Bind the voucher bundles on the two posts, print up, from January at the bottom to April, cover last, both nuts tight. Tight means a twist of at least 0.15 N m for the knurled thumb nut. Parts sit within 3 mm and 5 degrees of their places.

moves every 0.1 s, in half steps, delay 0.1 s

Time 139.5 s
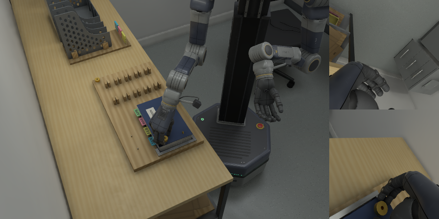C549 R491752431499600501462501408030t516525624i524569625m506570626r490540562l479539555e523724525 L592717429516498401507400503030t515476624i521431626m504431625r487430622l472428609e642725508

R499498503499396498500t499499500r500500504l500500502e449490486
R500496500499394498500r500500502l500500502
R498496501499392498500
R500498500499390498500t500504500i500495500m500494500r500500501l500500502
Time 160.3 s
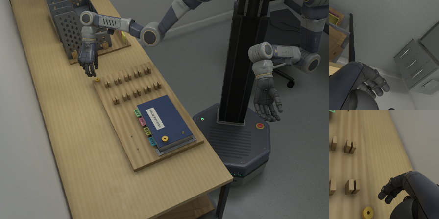C549 R408751529501600500481500402035t514522625i524572626m506572625r490541565l479539559e480704535 L592717429516498401506400503030t515476624i521431626m504431625r487430622l472428609e642725509

hold
hold
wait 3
R502496499
hold
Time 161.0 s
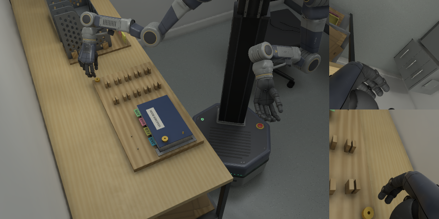C549 R408751529501600500481500402035t514522625i524572626m506572625r490541565l479539559e481705535 L592717429516498401506400503030t515476624i521431626m504431625r487430622l472428609e642725509

R503496501
hold
R503500501
R505514502
R506528504
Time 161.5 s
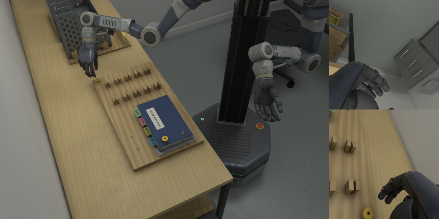C549 R408751529500600500481500402035t514522625i524572626m506572625r490541565l479539559e481705535 L592717429516498401506400503030t515476624i521431626m504431625r487430622l472428609e642725509

R506536504
R504540503499500503500t501504500i500496500m500496500
R503538501t501512500i500488500m500488500
R503532501t501504499i500497499m500498499
